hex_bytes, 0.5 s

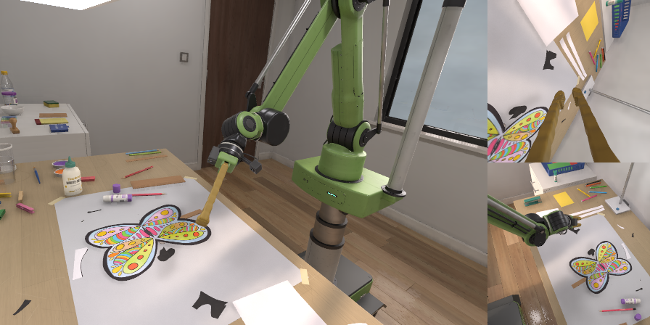R -52 346 543, -24 65 -72, 17 -70 -70, 16. Camera 1263, 4 35 93, 99 -11 0

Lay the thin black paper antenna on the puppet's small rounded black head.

54C66F8FD9CC6E13F4D4A
